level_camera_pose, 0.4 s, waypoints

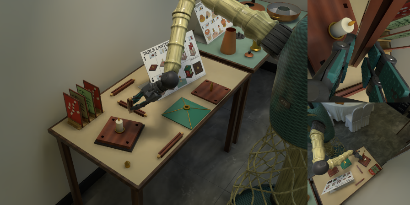R -106 1045 1276, -75 66 2, -43 -51 75, 22. Base. Camera 1222, -1 63 78, 100 1 0
R474761569425566502457449575022 B500500500

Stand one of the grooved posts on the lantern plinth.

R465760574424563518510484598000
